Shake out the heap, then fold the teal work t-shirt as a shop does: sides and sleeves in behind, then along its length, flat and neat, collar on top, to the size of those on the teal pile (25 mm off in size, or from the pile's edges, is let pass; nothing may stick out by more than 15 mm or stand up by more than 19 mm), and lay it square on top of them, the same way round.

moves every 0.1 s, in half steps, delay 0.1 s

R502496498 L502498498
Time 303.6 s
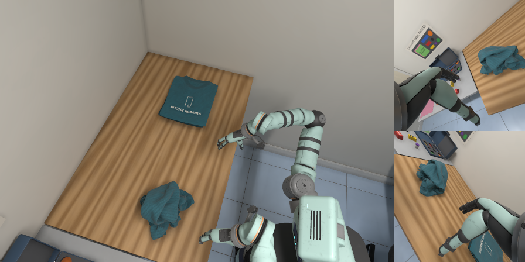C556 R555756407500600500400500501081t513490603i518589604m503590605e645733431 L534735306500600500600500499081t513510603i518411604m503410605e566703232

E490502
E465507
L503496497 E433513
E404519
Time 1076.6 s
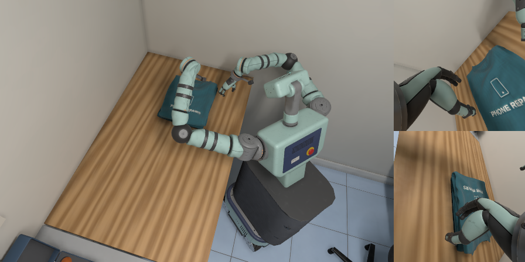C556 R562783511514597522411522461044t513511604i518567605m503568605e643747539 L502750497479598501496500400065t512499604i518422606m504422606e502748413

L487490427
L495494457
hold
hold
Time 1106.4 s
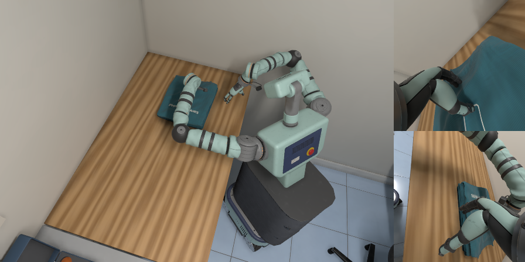C556 R570781499515597522411522461081t513490603i518588605m503590605e646742539 L512798525493600502498501400052t513493604i518428605m504428605e501767429

L503508499
L503506499t500502500i500498500m500499500
L503504499
L502500501t500503500m499498500
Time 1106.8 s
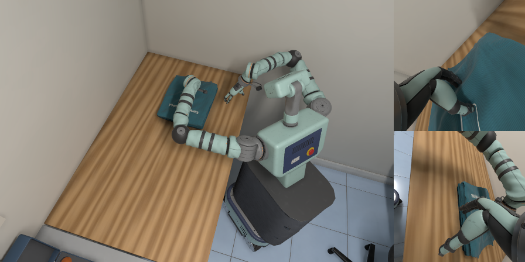C556 R571781500514597522411522461081t513490603i518588605m503590605e646742539 L512800525493600502498502400052t513493604i517428605m504428605e501768429

L502498504t500504500i500497500m499496500
L502498504
L502498504t500506500i500495500m500494500
L502498504
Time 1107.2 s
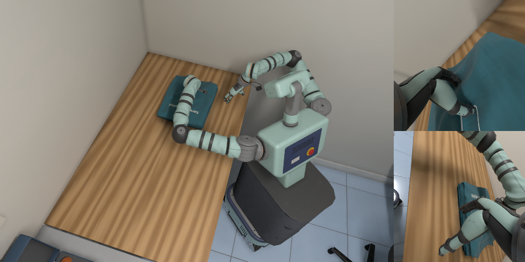C556 R571781500515597522411522461081t513490603i518588605m503590605e646742539 L512801525493600502498501400059t513496604i518425605m503425605e501768430

L502498504t500507500i500495500m500493500
L502496504i500498500
hold
hold
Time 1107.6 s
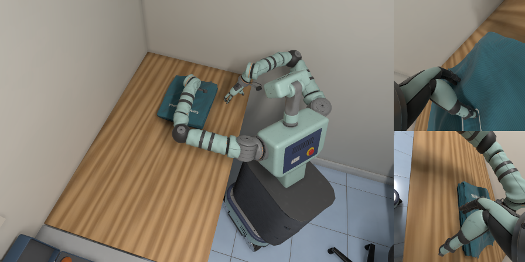C556 R571781500515597522411522461081t513490603i518588605m503590605e646742539 L512801526493600501498501400070t512502605i518420606m503419605e501769431

L503482499t500490501i500505501m500504500
L503466499t501481501i500511501m500507500
L503456499t501477500i500513500m500509500
L503458499t500505499i500496499m500499500
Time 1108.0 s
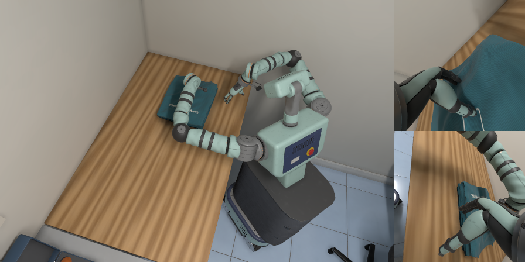C556 R571781500515597522411522461081t513490603i518588605m503590605e646742539 L512796527493600501498501400053t513491606i518428606m503423605e501766431

L503472499
hold
hold
hold
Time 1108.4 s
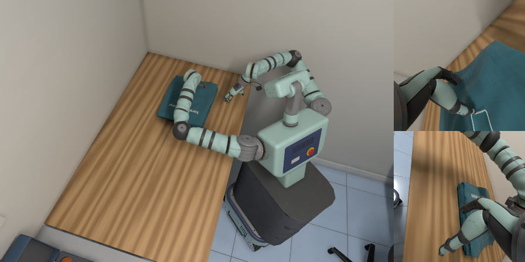C556 R571781500515597522411522461081t513490603i518588605m503590605e646742539 L512792527493600502498501400065t513499605i518422605m503421605e502765432

L513496487500504500500t500499500i500502500m500503500
L523496474500508500500t500496500i500503500m500502500
L526496469500508500500t500498500i500502500
L525498470500508500500t500498500i500502500m500501500
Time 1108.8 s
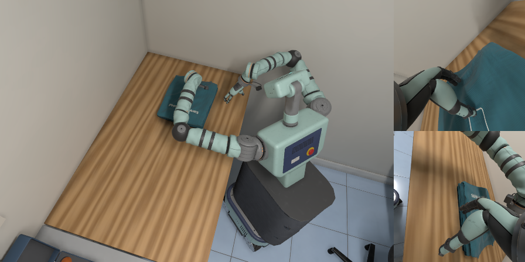C556 R571781500515597522411522461081t513490603i518588605m503590605e646742539 L515792523493600502495502400062t513498605i518424605m503423605e501764428

L524498472500508500500t500491500i500506500m500504500
L525498470500508500500t500496500i500505500m500505500
L525498470498508499500t500496500i500505500m500505500
L525496470498508499500t500497500i500505500m500505500
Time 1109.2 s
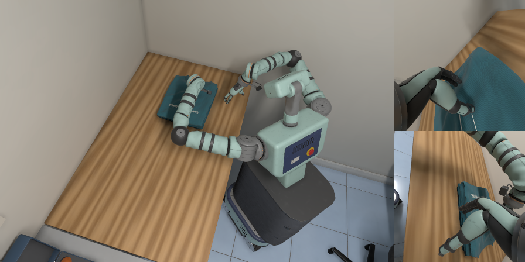C556 R571781500515597522411522461081t513490603i518588605m503590605e646742539 L520792517493600503488502401052t513492605i518429605m503426605e500763422

L525496470500508500500m500505500
L524498472500510500500t500497500i500505500m500505500
L522498471500510500500t500496500m500505500
L525498470498508499500t500496500i500505500m500505500
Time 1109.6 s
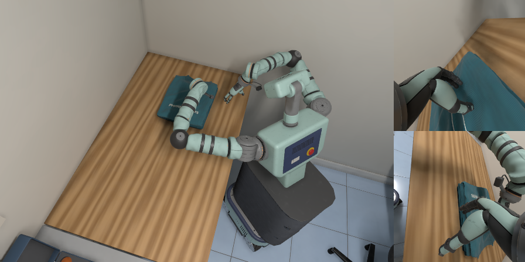C556 R571781500515597522411522461081t513490603i518588605m503590605e646742539 L524792511493600503483502402045t513490605i517433605m503432605e500762418

L525496470498508499500t500496500m500505500
L525496470500508500500t500496500i500505500m500505500
L525498470500508500500t500496500m500504500
L524498472498508499500t500496500i500504500m500505500
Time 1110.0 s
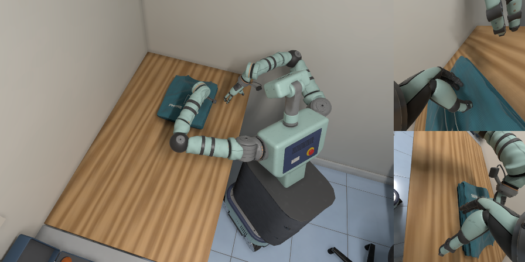C556 R571781500515597522411522461081t513490603i518588605m503590605e646742539 L529792505493600503476502403035t513485605i517438605m503438605e500761413

L524498472497510501500t500495500
L521498473499508502500t500498500m500501500
L515508483500504500500t500492498i500506499m500502499
L509520493t500497500i500502500m500501500
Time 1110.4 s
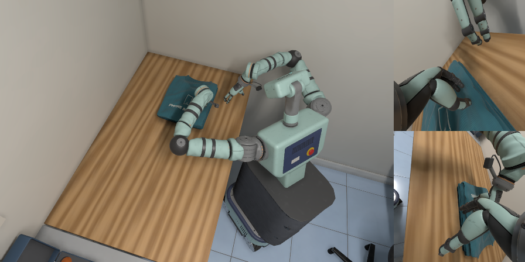C556 R571781500515597522411522461081t513490603i518588605m503590605e646742539 L534793498493600503470501405026t513481605i517442605m503442605e500759408

L503526499t500491498i500505499m500503499
L502524501t500502501i500497501m500500501
L501518498i500497500
L504510498
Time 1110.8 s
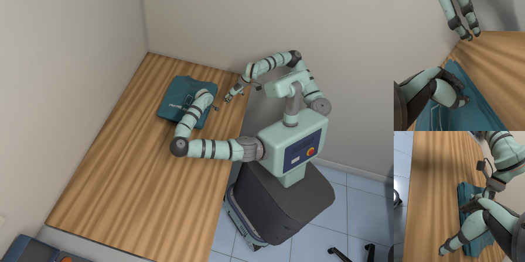C556 R571781500515597522411522461081t513490603i518588605m503590605e646742539 L534799498494600503470501405019t513476604i517445605m503444605e500761407

L503508499t500502500
L503506499t500503500i500497501m500498500
L503502499t500504500i500497501m500497500
L502500501t500504500i500497500
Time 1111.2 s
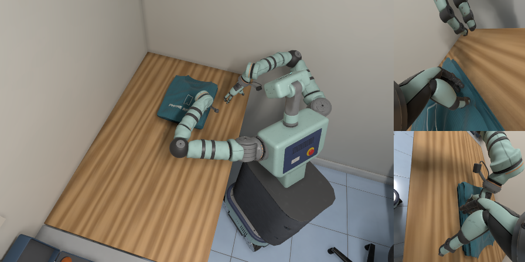C556 R571781500515597522411522461081t513490603i518588605m503590605e646742539 L534801498493600503470501405024t513479604i517442605m503442605e500762407

Lt500504500i500497500m500497500
hold
Li501498500m501497500
Lt500503500
hold
Lt500503501i500499500m500498501
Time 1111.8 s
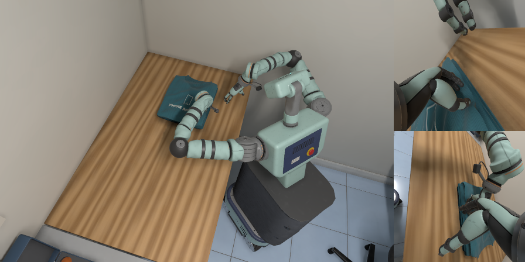C556 R571781500515597522411522461081t513490603i518588605m503590605e646742539 L534801498494600503470501405029t513481604i518439605m504440605e500762408

Lt500506501i500497500m500495501
L503498499t500506501
Lt500508500i500495500m499494500
Lt500509500i500495500m499494500
L502498501i499495500m499494500
Lt501508500m500496501
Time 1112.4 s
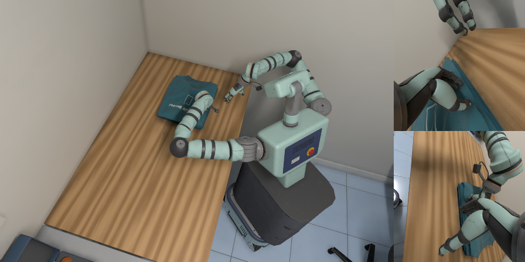C556 R571781500515597522411522461081t513490603i518588605m503590605e646742539 L534801498494600503470501405037t512484604i518435605m503435605e500762408

L503498499t501510500i499496500m500495501
Lm500495501
L503500499t500511500i500495500m500493500
L503500502
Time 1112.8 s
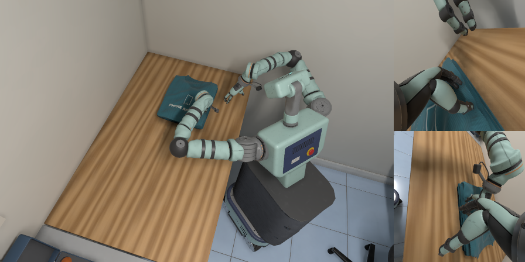C556 R571781499515597522411522461081t513490603i518588605m503590605e646742539 L534801498494600503470501405048t513492604i517431605m503431605e500762408

Lt500509499i501494500m500492500
hold
L502498501t500507499i501494500m500492500
Li500495500
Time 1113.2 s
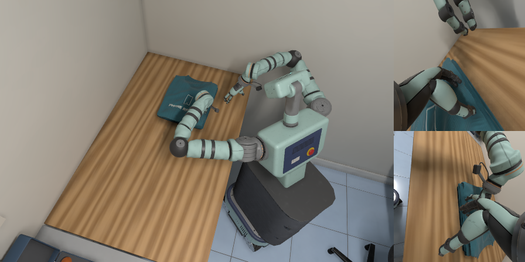C556 R571781500515597522411522461081t513490603i518588605m503590605e646742539 L534801499493600503470501405060t513498604i518426605m503426605e500763408

Lt499505500i500494500m501493500
L503498502
Lt499504500i500495499m500493500
Lt500503500m500494500
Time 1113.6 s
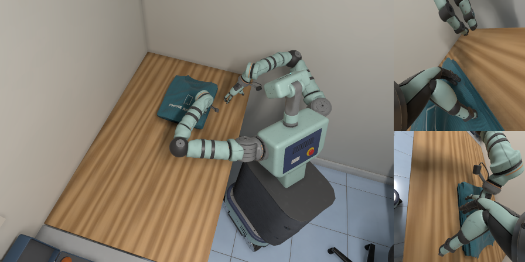C556 R571781499515597522411522461081t513490603i518588605m503590605e646742539 L534801499494600503470501405071t513503604i518420605m504420605e500763409

Lt500504500i500498500m500493500
L502500501i500501501
L503500502t500504500i500499501m500494500
hold
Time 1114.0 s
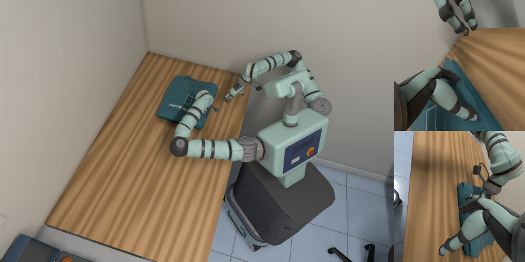C556 R571781499515597522411522461081t513490603i518588605m503590605e646742539 L534801499493600503470501405078t513507604i518417605m504415605e500763409

hold
Lt500498501
L502496501t500490502i500505501m500503500
L502482501t500482503i499510502m500507501
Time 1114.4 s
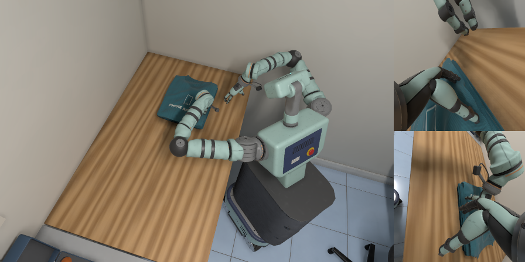C556 R571781500515597522411522461081t513490603i518588605m503590605e646742539 L534801500493600503470501405081t513508604i518416606m504412605e500763409

L503466499t501476502i499514502m500509501
L503458499
L503460499t500491499
L503474499t499519497i501487497m500496499
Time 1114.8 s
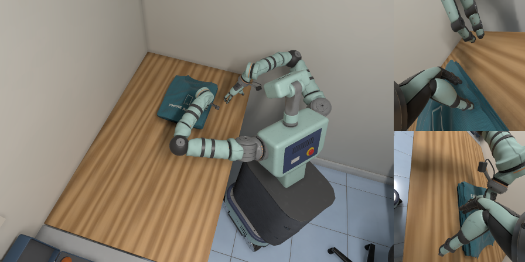C556 R571781500515597522411522461081t513490603i518588605m503590605e646742539 L534795500493600503470501405046t513484607i517430608m504421606e500760410

Lt499522498i501486498
L503496499
Li500496499
L502496497t500500499i500502499m500501500
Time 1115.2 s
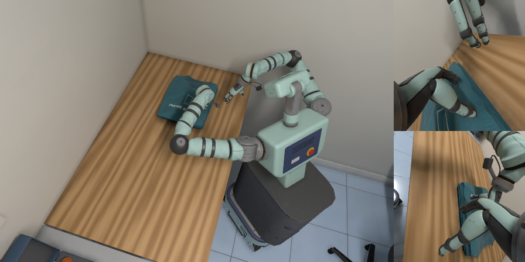C556 R571781500515597522411522461081t513490603i518588605m503590605e646742539 L534793500494600503470501405075t512504605i518416606m504417605e500760410

L501496491t500496501i500502500m500502500
L498498487t500499500i500501500
L498498485t500499500i500501500
L498496485t500494500i500505500m500502500
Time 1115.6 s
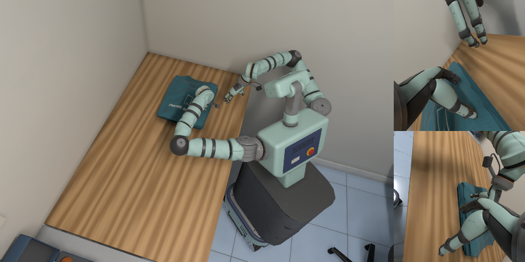C556 R571781500515597522411522461081t513490603i518588605m503590605e646742539 L534793498493600503470501405072t512503605i518418605m504418605e500759407

L498496485500502500500t500500499i500501500m500502500
L497496482t500497499i500505500m500505500
L497496482t500497500m500505500
L498498485t500495500i500504500m500505500
